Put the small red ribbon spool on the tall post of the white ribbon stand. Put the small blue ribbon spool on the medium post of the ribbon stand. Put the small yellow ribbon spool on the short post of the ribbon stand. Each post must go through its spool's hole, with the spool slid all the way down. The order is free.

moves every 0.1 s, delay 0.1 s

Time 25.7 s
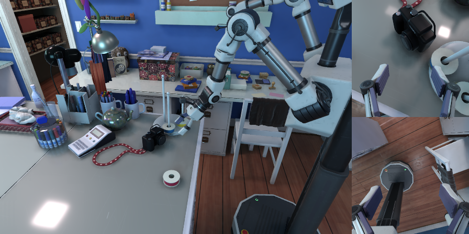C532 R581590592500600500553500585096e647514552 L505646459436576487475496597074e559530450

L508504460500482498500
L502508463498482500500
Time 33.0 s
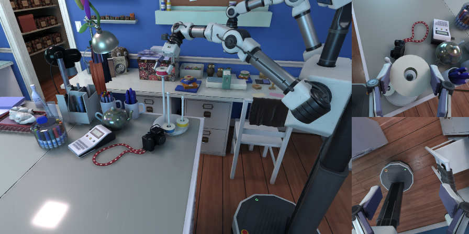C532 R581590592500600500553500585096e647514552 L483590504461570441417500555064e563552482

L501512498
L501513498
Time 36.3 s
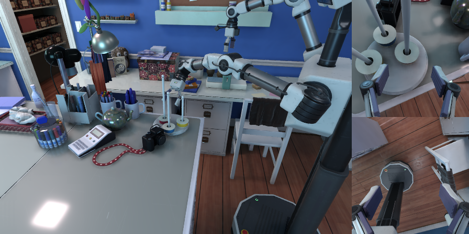C532 R582590593500600500553500585096e647514552 L492639522460571441417500556075e564582495

L506487509
L504494502
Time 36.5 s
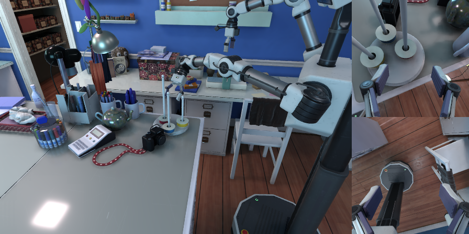C532 R582590593500600500553500585096e647514552 L493635526461571441417500556075e564587496

hold
hold
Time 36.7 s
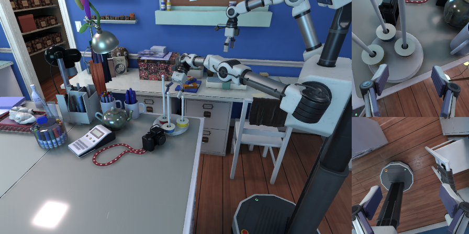C532 R581590593500600500553500585096e647514552 L493634527461571441417500556075e564589496

hold
hold
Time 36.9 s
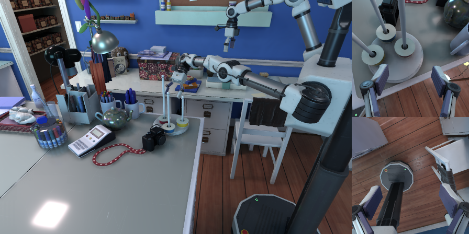C532 R582590593500600500553500585096e647514552 L493635527461571441417500556075e564589496

hold
hold
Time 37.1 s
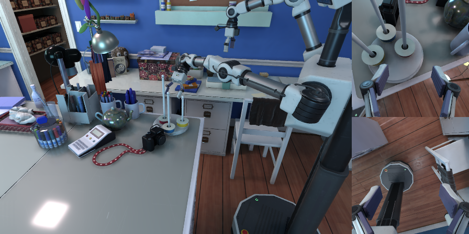C532 R582590593500600500553500585096e647514552 L493635527461571441417500556075e564590496

hold
hold
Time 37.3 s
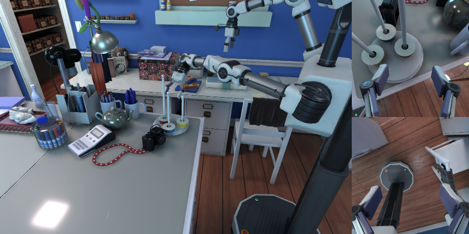C532 R582590593500600500553500585096e647514552 L493635527461571441417500556075e564590496

hold
hold
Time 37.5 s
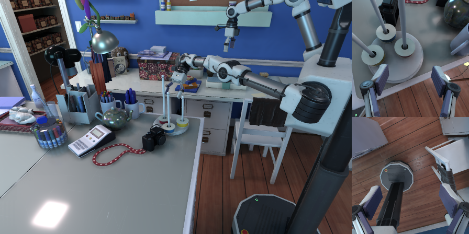C532 R582590593500600500553500585096e647514552 L493635527461571441417500556075e564590496

done
